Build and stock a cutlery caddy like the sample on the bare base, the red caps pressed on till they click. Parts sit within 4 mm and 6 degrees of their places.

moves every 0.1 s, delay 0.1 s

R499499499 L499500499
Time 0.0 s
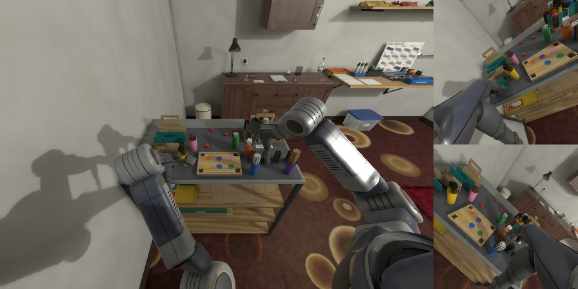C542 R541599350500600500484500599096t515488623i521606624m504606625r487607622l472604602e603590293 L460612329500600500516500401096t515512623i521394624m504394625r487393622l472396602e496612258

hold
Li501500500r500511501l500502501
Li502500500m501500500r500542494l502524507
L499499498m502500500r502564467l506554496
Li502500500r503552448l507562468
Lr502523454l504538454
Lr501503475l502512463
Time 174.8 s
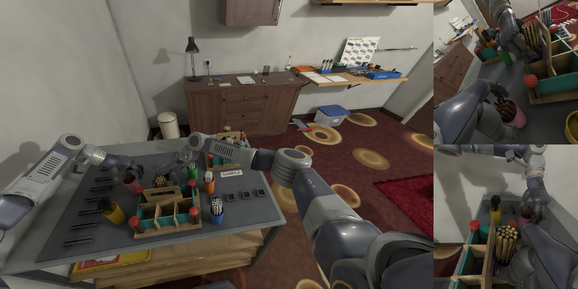C542 R452633328490586450402500519042t516518624i524574626m506575625r490543556l478542551e554586318 L410637345509598485413500451062t515491624i524414625m506414625r490460566l479461560e386585267

R501499499
hold
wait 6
Rt500508499i499495499m500496499 Lt500495500i500506500m500505500
Rt500502500i500499500m500499500
Rt500499500i500501500m500501500 Lt500495500m500505500
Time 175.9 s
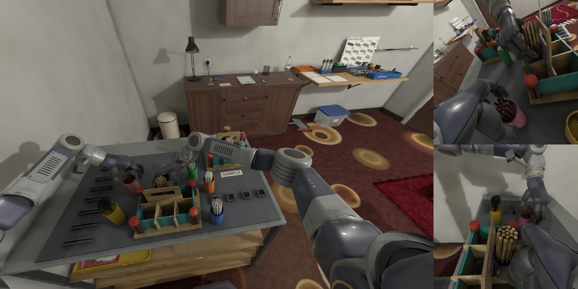C542 R452633328491586450402501519042t515518624i524574625m506575625r490543556l478542551e554586318 L410637345509598485413500451060t515491624i524415625m506415625r490460566l479461560e386585267

Rt500498500i500503500m500503500 Lt500496500i500505500m500505500
Rt500497500i500504500m500504500 Lt500496500i500505500m500505500
Rt500496500i500505500m500505500 Lt500496500i500505500m500505500
Rt500494500i500507500m500505500r500499502l500499501 Lt500496500i500504500m500505500
Rt500496500i500505500m500504500r500498506l501498505 Lt500501500i500500501m500505500
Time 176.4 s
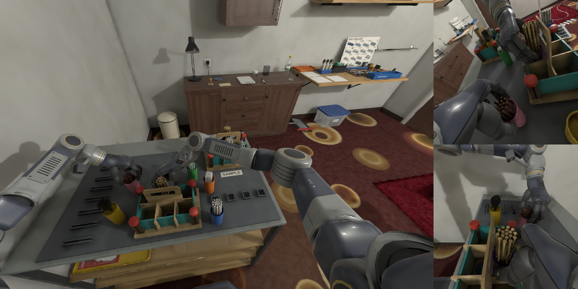C542 R452633328491586450402501519050t515514624i524578626m506579625r490543556l478542551e554586318 L410638345509598485413500451045t515484624i524424625m506424625r490460566l479461560e386585267

Rt500498500r500498504l500498504 Lt500499500m500501500
Rr500498507l500499503 Lt500494499i500502499m500501499r500500499l500500499
Rl500499505 Lt501488499i499505499m500502499r500500497l500500497
Rr500499505 Lt501488499i499505499m500504499l501500497
Rr500500502 Lt500488499i499506500m500506499r500500497
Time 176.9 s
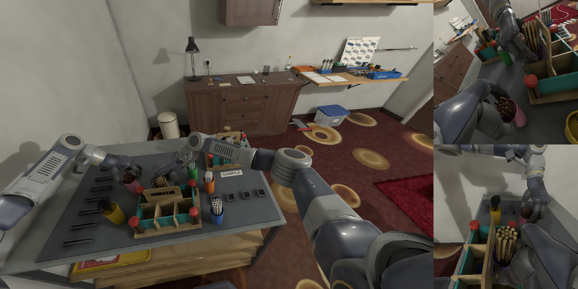C542 R452633328491586450402501519058t515510624i524583626m506583625r490540564l478539556e554586318 L410637345509598485413500451043t515483624i524425625m506425625r490460565l478461558e386585266

Rr500500501 Li500507499m500507498r500500497l501499498
R501496499 Ll500500498
R501485499 Lr500500497l500500498
R502471500 L501497499t501488498m500506499r500500497l500500498
R502459500 L503487499500501500500
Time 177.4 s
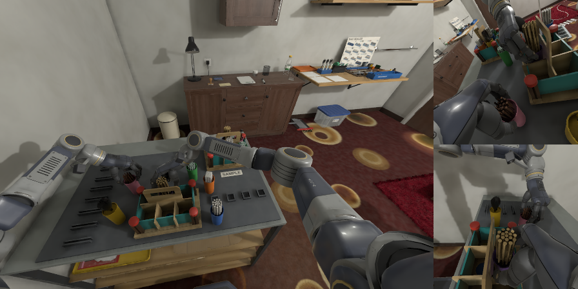C542 R452631328491586449402501519058t515510624i524583626m506583625r490540566l478539559e554585319 L410637345509598485413500451042t515482625i524426625m506426625r491460561l479460555e386585266

R502453498e502475506 L507476500500503500500i499505499r499499497l500499498
R506450497501502500500e507470506 L520472505500507500500
R513453495502504499500e514471504 L533472510501512501500
R527463491506507497500 L542476513500515501500r500499499l500499499
R540475486509511496500 L546480513500516500500
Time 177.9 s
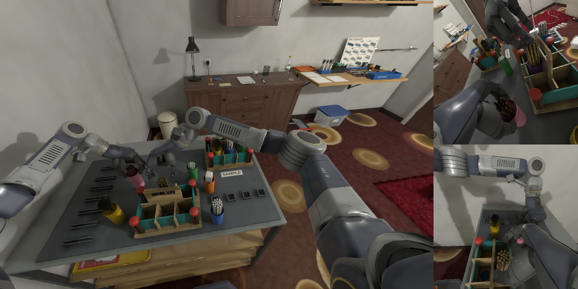C542 R455606327490587452402501522058t515510624i524583626m506583625r490540566l478539559e559571321 L418627348507599484408500461042t515482624i524426625m506426625r490459557l478459552e388579272

R546487483510513495500 L546482510500517500500e526487532
R547496481511513495500 L545482504500517500500r500499499e525486528
R547499481511513494500 L543482498500517500500e523488523
R546500481510514494500 L541483491500517500500
R545504482510514494500e538474473 L539483484500517500500
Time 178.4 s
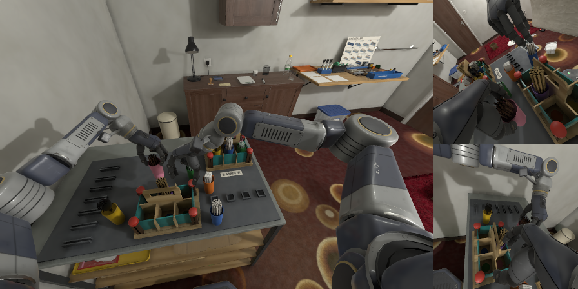C542 R478600320489596472411503545058t515510624i524583626m506583625r490540566l478539559e585556313 L441617352501598483400500492042t515482624i524426625m506426625r490458556l478458551e399573287

R543512482510512495500e533489474 L538482478500517499500
R537524485509510495500e527506480 L537482472500517499500
R528533489507508496500 L535485469500517500500
R516536493504505498500 L531493471500515500500
R506532496502502499500 L526502476500512500500e507501505
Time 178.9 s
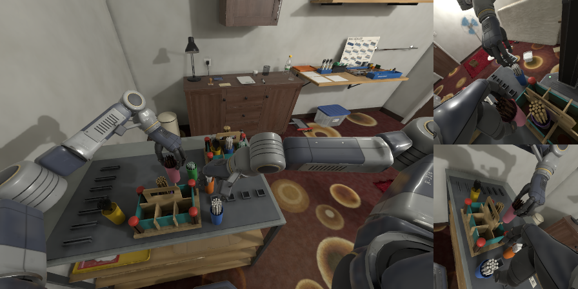C542 R500609313494599492423501564058t515510624i524583626m506583625r490540566l478539559e602552301 L461607340496599484403500524042t515482624i524426625m506426625r490458556l478458551e404570292

R501518498 L515512486500507500500
R500505498 L504517494
L500512498
L500503499500500499500
L500499499
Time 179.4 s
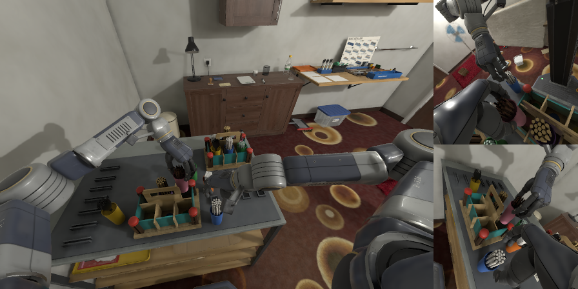C542 R501618312494600493424500565058t515510624i524583626m506583625r490540566l478539559e603557301 L469613333494599484407500536042t515482624i524426625m506426625r490458556l478458551e406573292

hold
hold
hold
R498500500 L498499499
L498499498
R498500499
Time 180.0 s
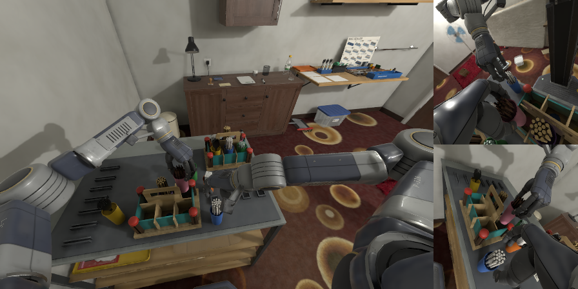C542 R501618312494600493424500565058t515510624i524583626m506583625r490540566l478539559e603557301 L468613333494599484407500536042t515482624i524426625m506426625r490458556l478458551e406573292

R499500499
L500500499
hold
R500503499t500498500i500502500m500502500 L500503497
R500511498 L500510494501500500500
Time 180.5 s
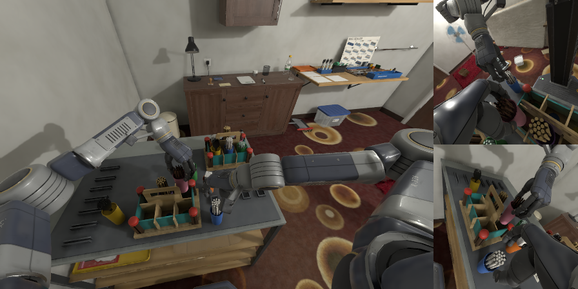C542 R501619313494600493424500565058t515510624i524583626m506583625r490540566l478539559e602558302 L468613333494599484407500536042t515482624i524426625m506426625r490458556l478458551e405574292

R500518498 L500517494
R500521499e499514502 L500521495501500500500
R500523499e498515501 L500523497e500509498
R500523499500501500500e499516501 L500523498
R500522498e498518500 L500521498
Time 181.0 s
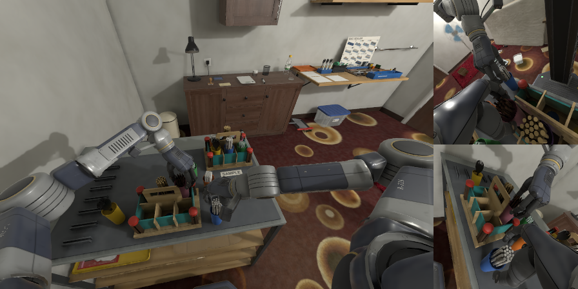C542 R501630312494600493424500565062t515508624i524585626m506585625r490540566l478539559e602564302 L468623331494599485407500536042t515482624i524426625m506426625r490458556l478458551e404579290

R501521498 L500520498
R500515499 L500516498
R500507499 L500513498
R500501499 L500508498
hold
